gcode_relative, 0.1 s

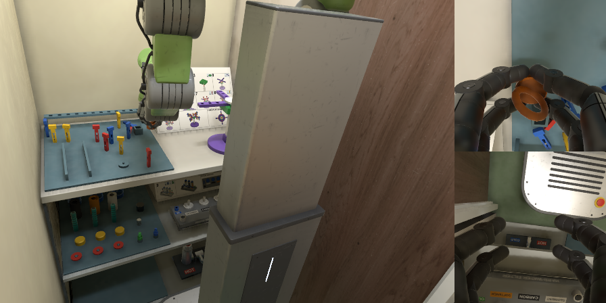R 215 -185 665, -21 0 -98, -17 99 3, 50, tips 18 -33 147, 18 33 147, -18 33 147, -18 -33 147. L 534 120 945, 1 0 -100, -5 100 0, 0, tips 20 6 143, 18 -9 144, -18 -11 144, -18 11 145. Base. Camera -535 403 1469, 74 -46 -49, -46 -88 13

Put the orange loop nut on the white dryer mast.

T1 G91 G1 X0.0 Y0.0 Z0.0 A0.0 B0.0 C0.0 S50.2
T2 G91 G1 X-5.3 Y-25.5 Z25.8 A-0.2 B0.4 C2.8 S0.0
